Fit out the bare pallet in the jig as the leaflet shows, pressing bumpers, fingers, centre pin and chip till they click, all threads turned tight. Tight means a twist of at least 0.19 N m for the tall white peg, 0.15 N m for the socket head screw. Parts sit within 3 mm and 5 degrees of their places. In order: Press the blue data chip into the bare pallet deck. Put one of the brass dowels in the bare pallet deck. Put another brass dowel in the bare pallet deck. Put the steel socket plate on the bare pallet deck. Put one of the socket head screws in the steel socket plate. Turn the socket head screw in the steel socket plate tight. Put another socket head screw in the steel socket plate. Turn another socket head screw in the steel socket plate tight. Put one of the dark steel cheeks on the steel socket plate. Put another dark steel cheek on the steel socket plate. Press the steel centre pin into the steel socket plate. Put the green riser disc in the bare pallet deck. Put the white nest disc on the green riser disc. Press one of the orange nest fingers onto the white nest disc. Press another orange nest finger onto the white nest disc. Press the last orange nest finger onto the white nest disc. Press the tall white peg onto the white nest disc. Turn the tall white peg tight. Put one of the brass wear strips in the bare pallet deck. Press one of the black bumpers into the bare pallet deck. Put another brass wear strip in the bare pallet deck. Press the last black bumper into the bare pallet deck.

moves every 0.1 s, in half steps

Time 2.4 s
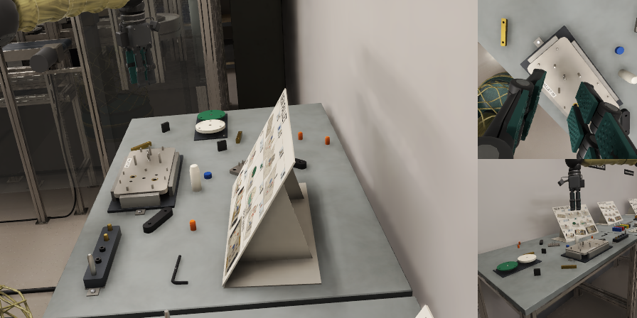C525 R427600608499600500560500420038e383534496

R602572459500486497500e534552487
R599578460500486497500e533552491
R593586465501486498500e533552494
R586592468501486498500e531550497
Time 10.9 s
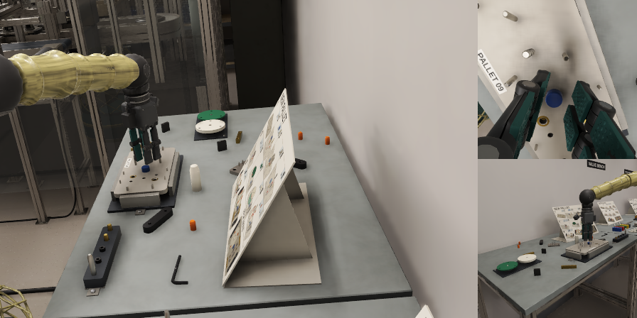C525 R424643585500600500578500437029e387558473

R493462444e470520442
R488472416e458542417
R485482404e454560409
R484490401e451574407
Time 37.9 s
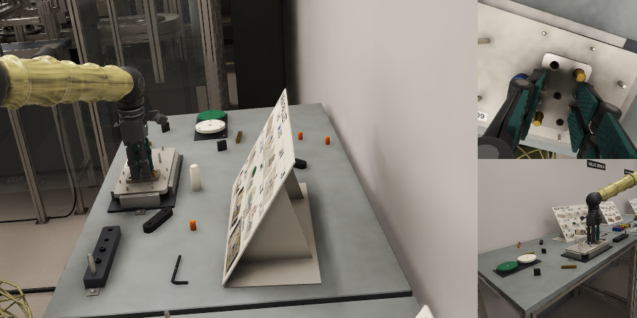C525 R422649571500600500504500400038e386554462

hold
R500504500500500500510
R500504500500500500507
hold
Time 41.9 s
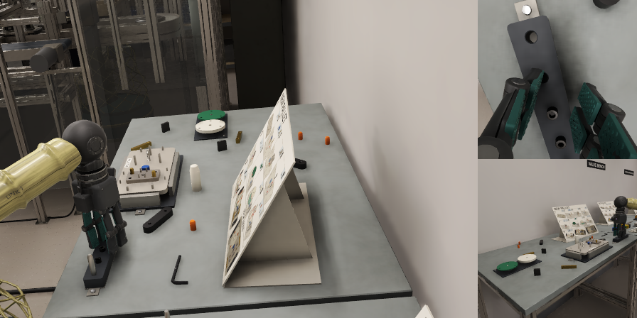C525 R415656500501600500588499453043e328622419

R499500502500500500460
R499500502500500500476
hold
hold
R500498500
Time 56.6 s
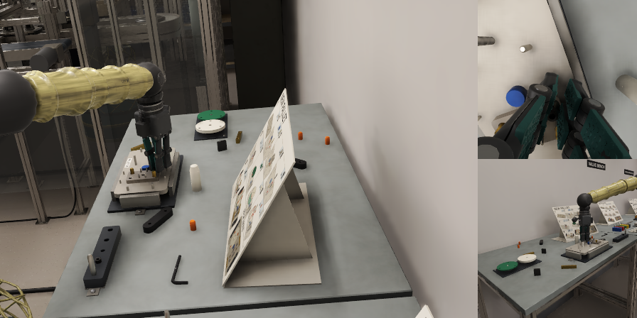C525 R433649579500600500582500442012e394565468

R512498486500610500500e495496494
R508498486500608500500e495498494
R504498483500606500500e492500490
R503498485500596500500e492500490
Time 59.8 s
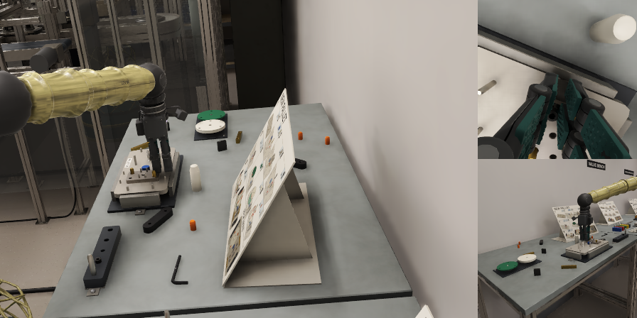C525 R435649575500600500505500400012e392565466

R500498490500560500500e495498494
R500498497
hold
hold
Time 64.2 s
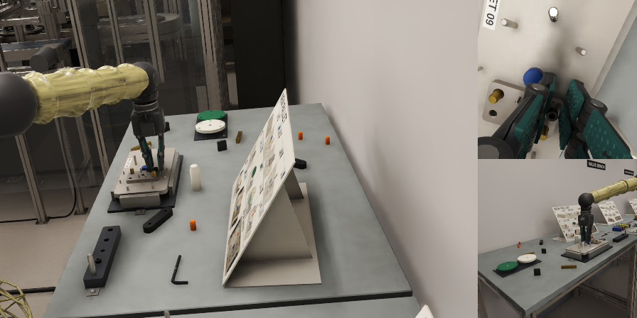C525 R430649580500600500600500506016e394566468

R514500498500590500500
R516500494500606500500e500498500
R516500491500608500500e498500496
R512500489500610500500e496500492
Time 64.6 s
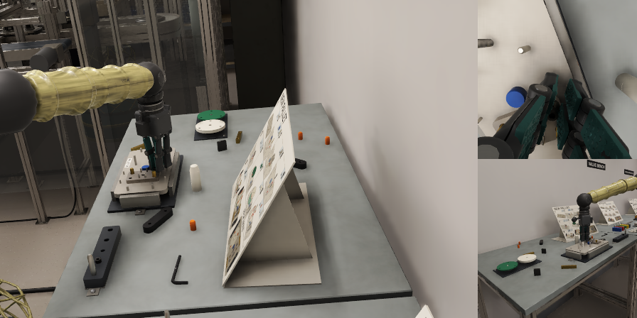C525 R434649578500600500574500432012e394565468

R510500485500608500500e494500491
R506500485500606500500e492498490
R504500483500606500500e492498490
R500498486500594500500e492500490
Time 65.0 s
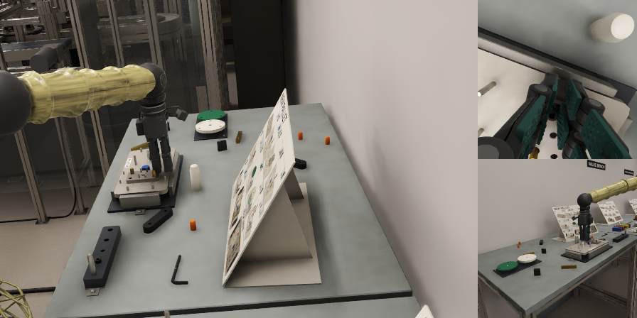C525 R435649575500600500503500400012e392565466

R499498492498556499500
hold
hold
hold
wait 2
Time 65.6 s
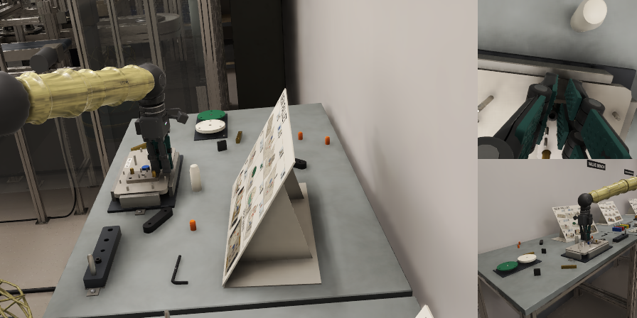C525 R435649574500600500487500401012e392565465

R499498502500500500500
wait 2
R499498509500456500510
R499498516500414500504e508500510
R495498518498398499500e510502514
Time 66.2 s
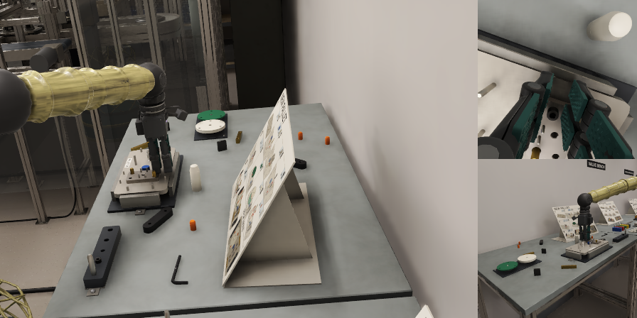C525 R435649576500600500519500402021e392564466

R491500516498396499500e508504510
R490498515500396500500e505504506
R488498511500394500500e504504505
R486498510500392500500e502502501
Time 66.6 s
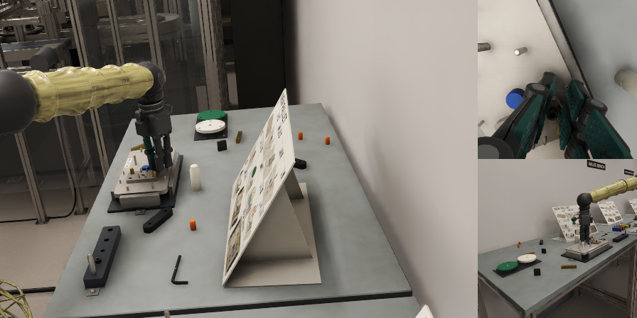C525 R433649579500600500583500444016e394565468

R483500507500392500500e500504497
R482500505498400499500e500506497
R489500502498436499500
hold
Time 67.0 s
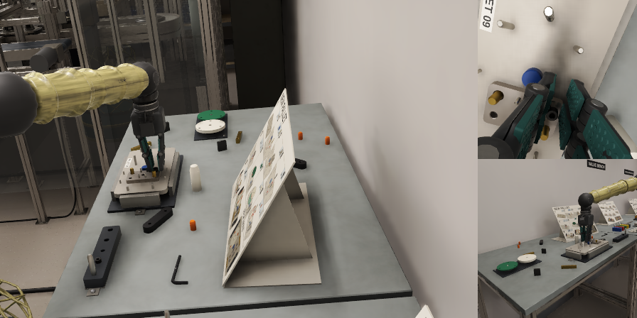C525 R430649580500600500600500508016e394566468

R499498502
hold
R500498500500508500484
R506498499502544501500
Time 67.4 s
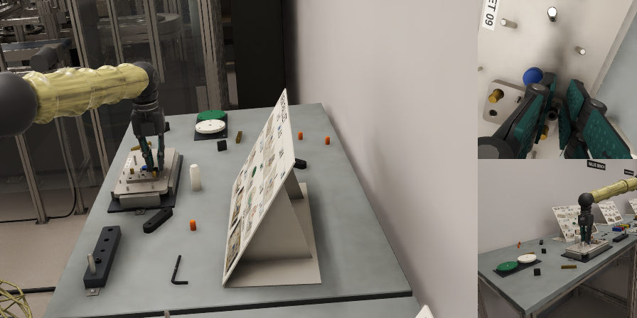C525 R430649580500600500600500507013e394566468

R513500499502586501500
R515500496500604500500e500494503
R515500493500608500500
R512498489500608500500e498502496
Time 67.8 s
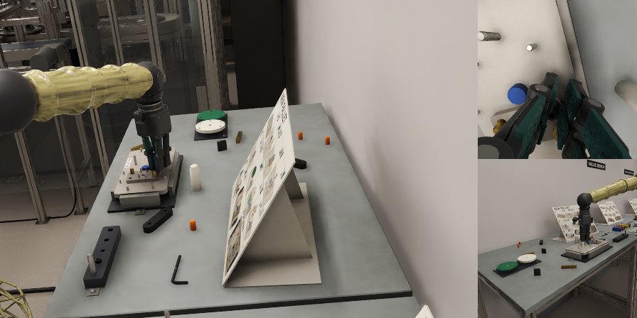C525 R433649579500600500580500440012e394564468

R509498487500608500500e496504492
R506498485500608500500e495500494
R503498485500606500500e492498490
R500498486500594500500e492500490
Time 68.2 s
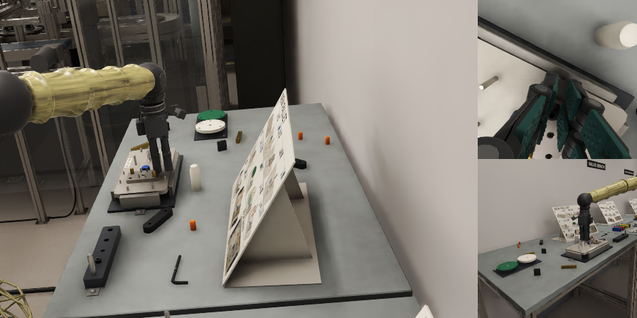C525 R435649576500600500522500402012e392565466

R499498492500556500500
R498498499
hold
hold
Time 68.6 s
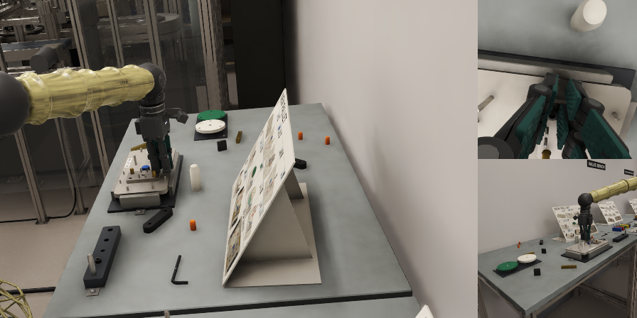C525 R435649574500600500488500401012e392565465

R499498509500458500510
R497498518500414500504e510502514
R495500518498396499500e510502514
R492500514498396499500e508504510
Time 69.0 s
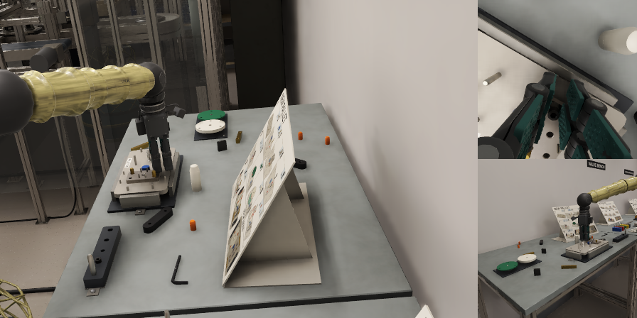C525 R435649577500600500538500407016e393565467

R489500512500396500500e504502505
R486498512500394500500e504502505
R485498511500392500500e502502501
R483500507498392499500e502506501
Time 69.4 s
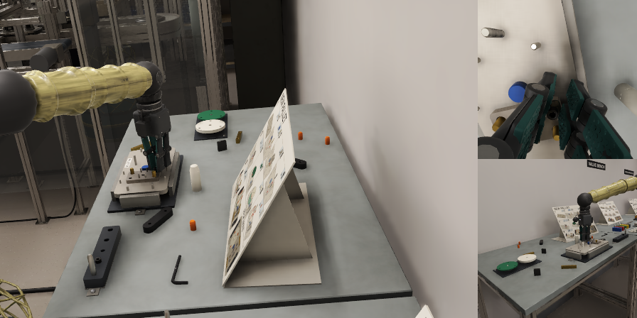C525 R433648579500600500588500453016e394565468

R483500503498400499500e500506497
R489498502500436500500
R496498502
hold
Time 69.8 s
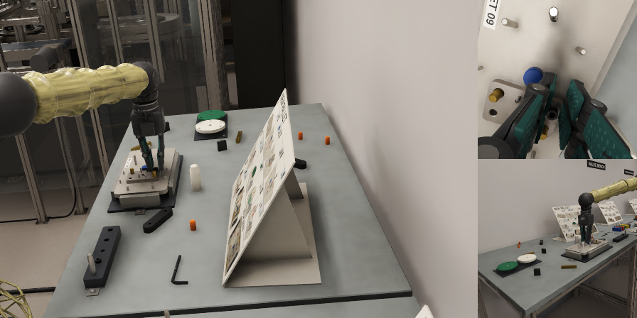C525 R430649580500600500599500510016e394566468

hold
R506500499500546500484
R513500499500590500500e500496500
R515498496500606500500e500498503
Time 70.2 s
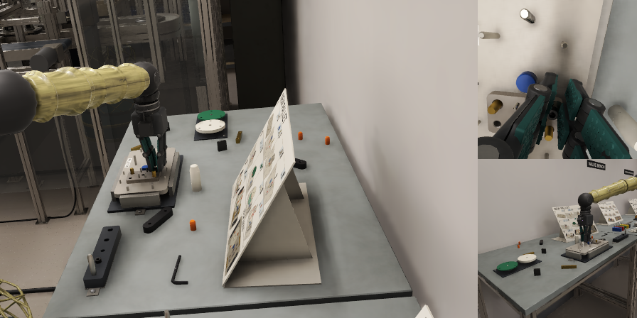C525 R432649580500600500597500477013e394565468

R515498493500608500500e498498496
R512498489500608500500e496496495
R511498488500608500500e496498495
R508498486500608500500e494498491
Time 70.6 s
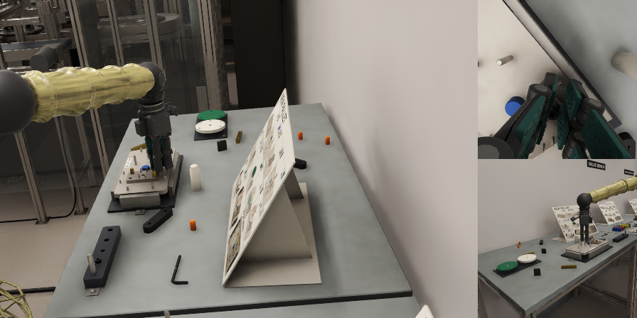C525 R435649577500600500550500414012e393565467

R504498483500606500500e492498490
R502498487500594500500e492498490
R500498493500556500500
R500498497500520500500
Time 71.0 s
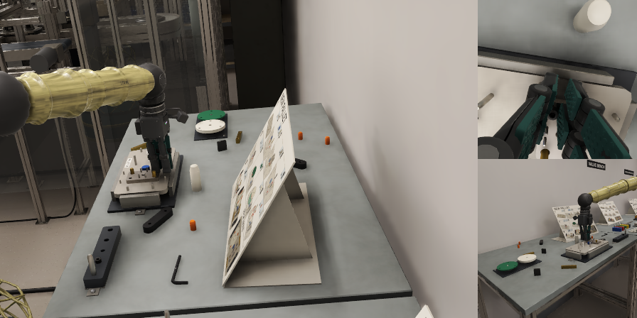C525 R435649574500600500488500401012e392565465

hold
hold
R500498503500498500510
R500498503500498500504
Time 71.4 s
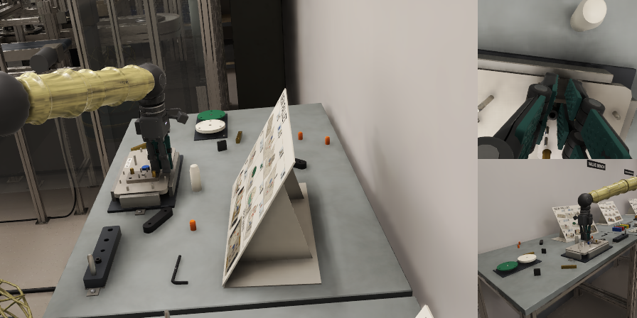C525 R435649574500600500487500401015e392565465

hold
hold
hold
hold
R497500508500458500500
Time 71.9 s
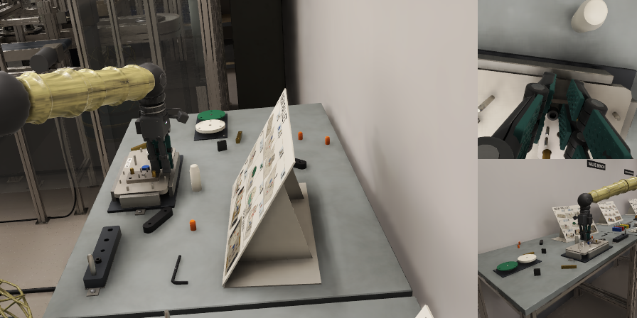C525 R435649575500600500488500401016e392565465

R497498515498414499500e508500510
R495498518498398499500e510502514
R493500517500396500500e508504510
R491500513500394500500e504502505
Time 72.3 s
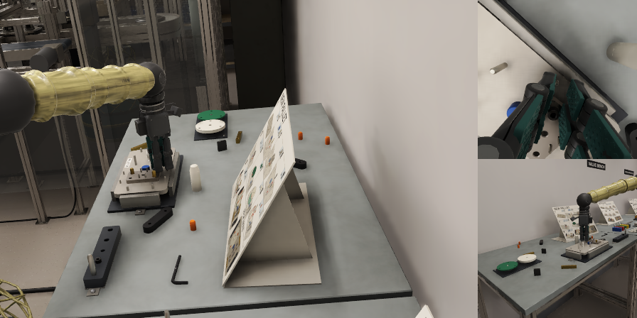C525 R435649577500600500546500411016e393565468

R488498511500394500500e504502505
R485498511500392500500e501504498
R483498507498392499500e502504501
R482500505498400499500e500504497
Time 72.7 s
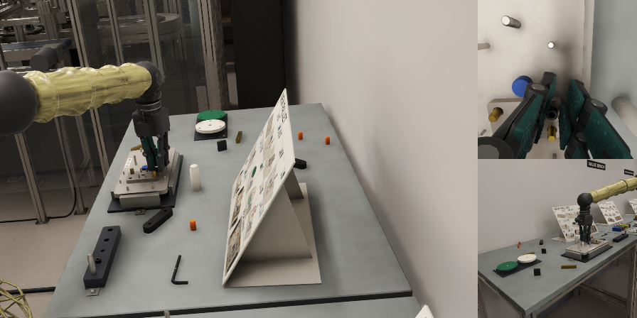C525 R432649580500600500596500472016e394565468

R489500502500438500500
R494500501500478500500
R499498502
hold
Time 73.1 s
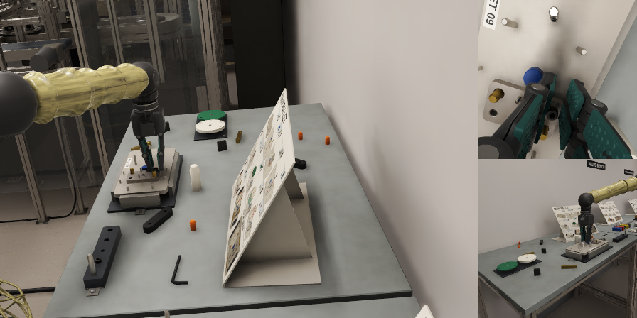C525 R430649580500600500600500510016e394566468

R502498501500508500484
R506500499502544501500
R514500498502586501500e500498500
R516500494500606500500e500498500
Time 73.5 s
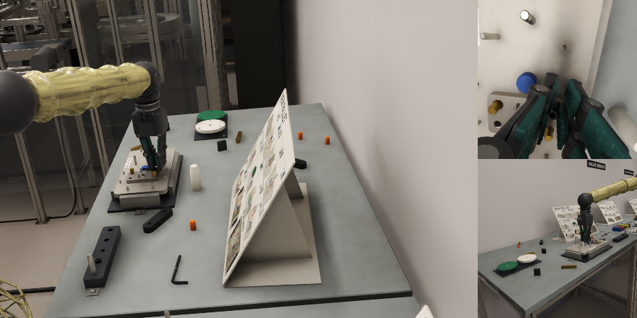C525 R431649580500600500599500487011e394565468

R516500491498608499500e498498496
R512500489500608500500e496498495
R509500487500608500500e495498494
R506500485500608500500e492498490
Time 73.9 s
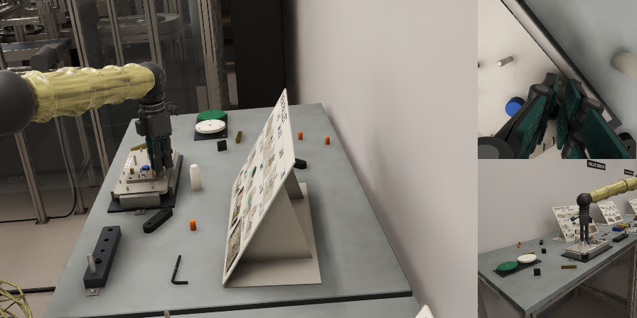C525 R435649577500600500550500413011e393565467

R501500484500604500500e492500490
R500500486500594500500e492498490
R499500494499556502500e498498499
hold
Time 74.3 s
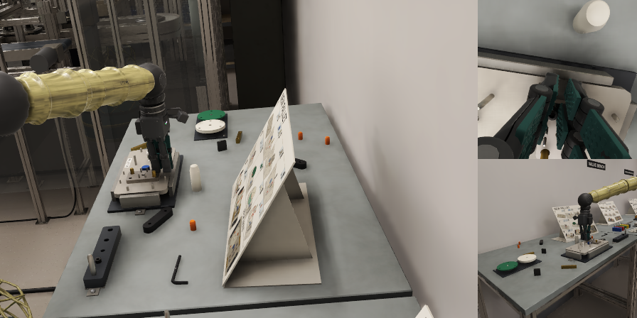C525 R435649574500600500488500401011e392565465

R499500502498502499500
hold
R498500503
R498500506500490500510
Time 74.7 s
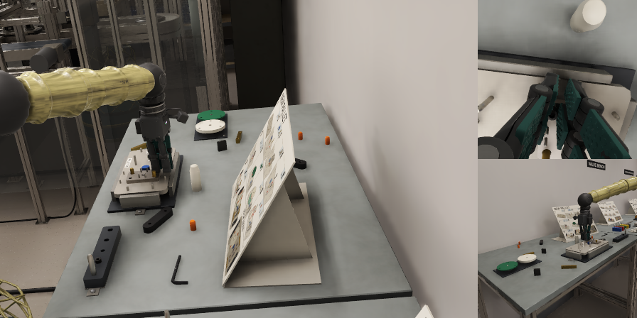C525 R435649574500600500487500401011e392565465

R498500510500452500505
R496500517500414500500e508502510
R496500517500398500500e507506507
R492498514500396500500e505504506
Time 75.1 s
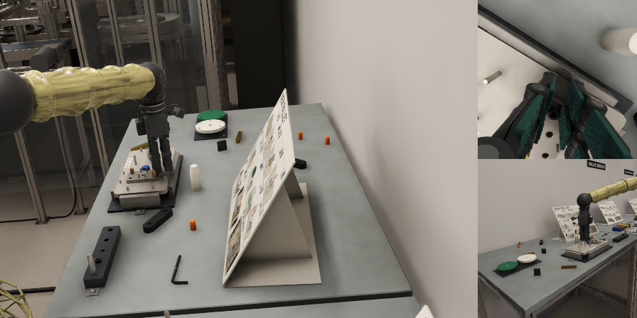C525 R435649577500600500540500408016e393565467

R491498513500396500500e503502502
R486498512498394499500e504502505
R485500511500392497500e502504501
R483500507500392500500e499506494
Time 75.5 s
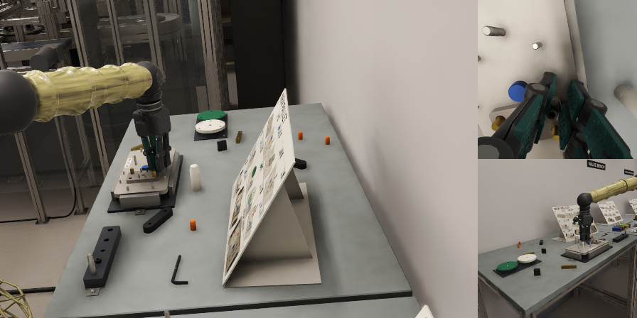C525 R432649579501600500593499464016e394565468

R483498503500402500500e498502496
R489500502500442500500e498500496
Re500502500
R499500502500498500500
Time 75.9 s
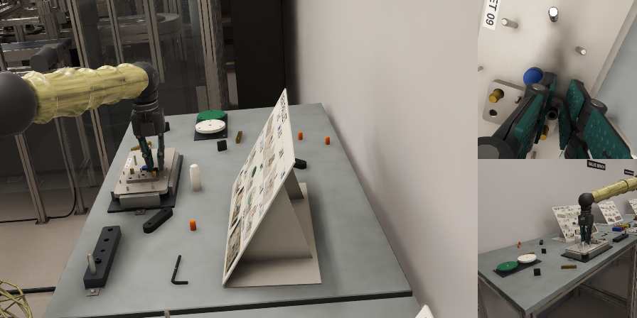C525 R430649580500600500600500510016e394566468

hold
R500498500500510500484
R507498500500550500500
R516498499500588500500e502496504
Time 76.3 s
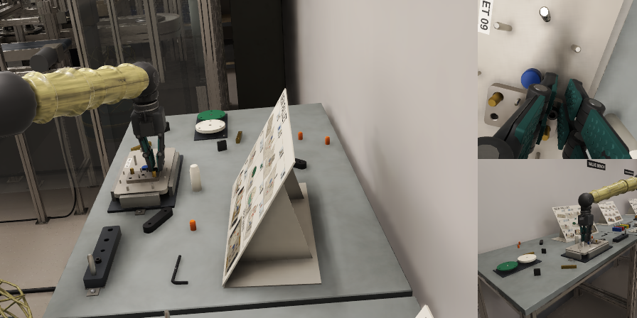C525 R431649580500600500600500494012e394565468

R516498494500606500500e500498500
R516498491500608500500e498496499
R512498489500610500500e496498495
R510498485500608500500e494500491
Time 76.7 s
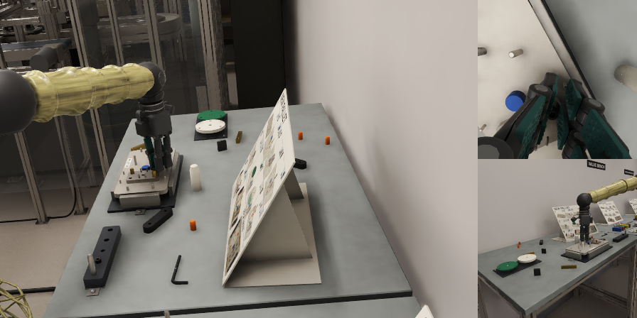C525 R434649578500600500565500424012e393565468

R506498485500606500500e492496490
R503498485500606500500e492498490
R500498486500592500500e492500490
R500498493500552500500e496500495
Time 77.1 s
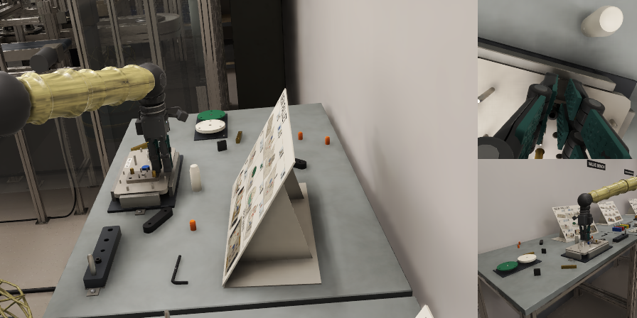C525 R435649575500600500494500400012e392565465

hold
hold
R499498509498456499510
R499498516498414499504e508496513
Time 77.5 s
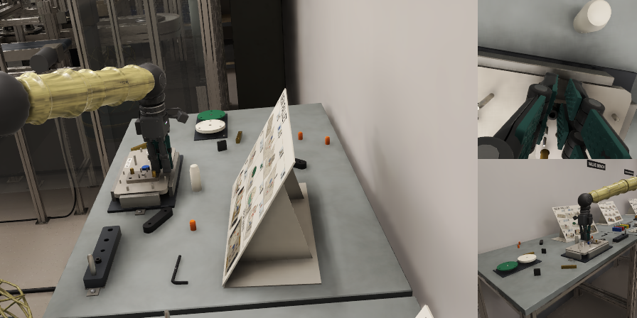C525 R435649575500600500491500400012e392564466

R495498518500398500500e508502510
R492498514500396500500e505504506
R491500513498394499500e505502506
R488500514498394499500e505504506
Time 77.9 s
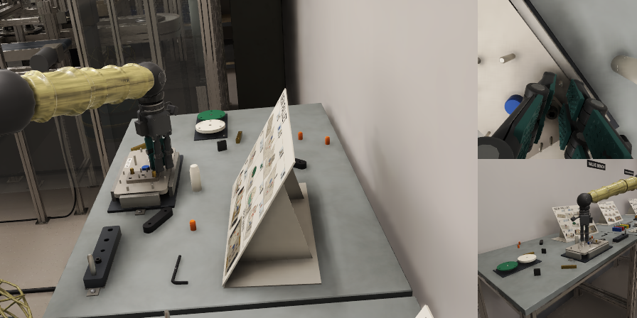C525 R434649578500600500570500429016e393565468

R485500511500392500500e502502501
R483498507500392500500e500504497
R484498506498400499500e502506501
R488500504498436499500
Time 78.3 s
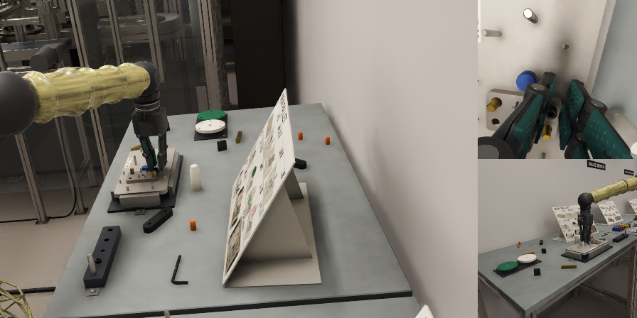C525 R431649580500600500600500500016e394566468

R494500501
hold
hold
R507498500502544501484
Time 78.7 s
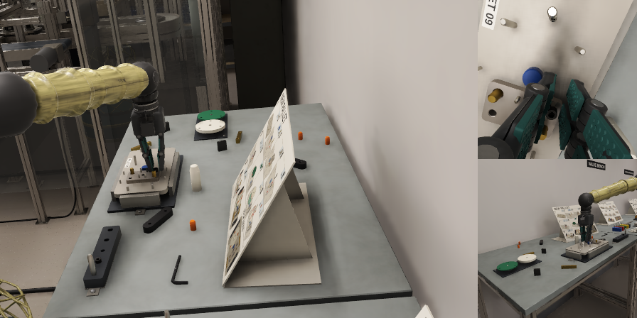C525 R430649580501600500600499510016e394566468

R513498499502586501500
R515498496500602500500e500498500
R515500493500606500500e500502500
R512500489500608500500e496498495
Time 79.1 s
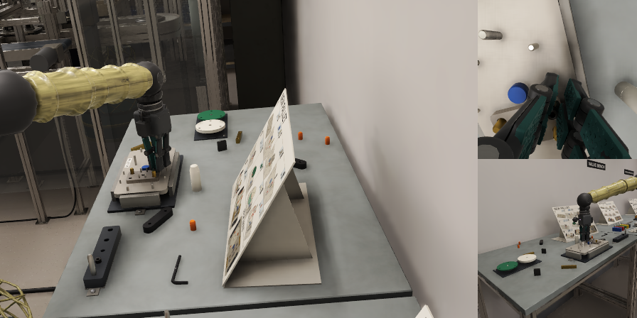C525 R433649579500600500581500442011e394565468

R510500485500608500500e495498494
R508500486500608500500e494500491
R503500485500606500500e492498490
R500500486498596499500e492496490
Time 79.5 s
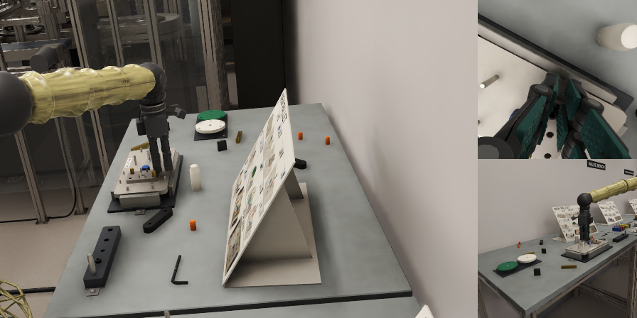C525 R435649576500600501524501403011e392565466

R499500492497560500500e496500492
R500500500499522502500
R499500502
hold
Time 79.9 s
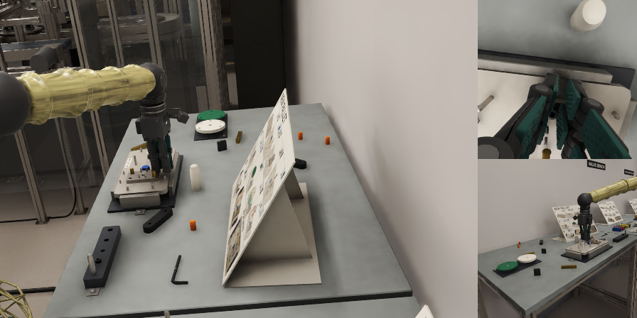C525 R435649574499600500487500401011e392565465

R498500503501492498510
R498500510501456498505
R499502516498418499500
R497500518498400499500e510502514
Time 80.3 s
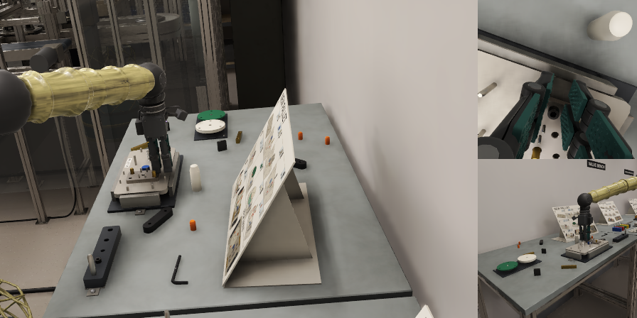C525 R435649576500600500519500402021e393564467

R491498516500396500500e505504506
R489498512500396500500e503504502
R488498511498394499500e505506506
R485500511498392499500
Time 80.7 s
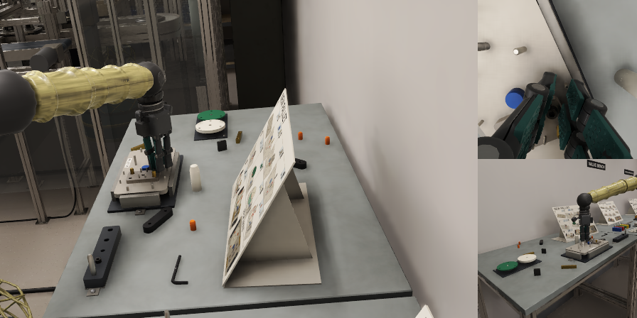C525 R433649579500600500583500444016e394565468

R484500509500392500500
R485498504500400500500e500508497
R489498502500436500500e500508497
hold
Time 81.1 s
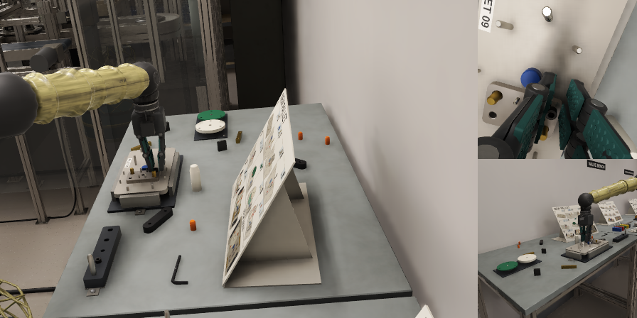C525 R430649580500600500600500508016e394566468

hold
R499498502500500500500
hold
R500498500500508500484
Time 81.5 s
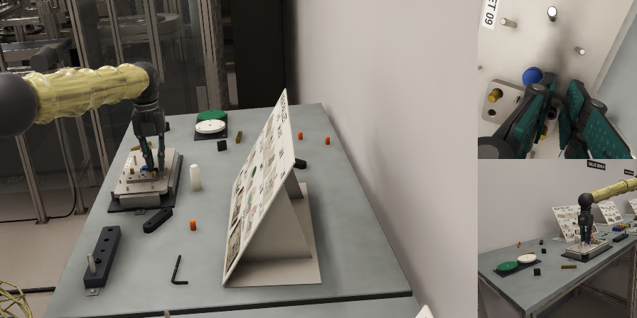C525 R430649580500600500600500509016e394566468

R506498499500544500500
R513498499500582500500
R515498496500602500500e500496503
R515498493500608500500e498500496
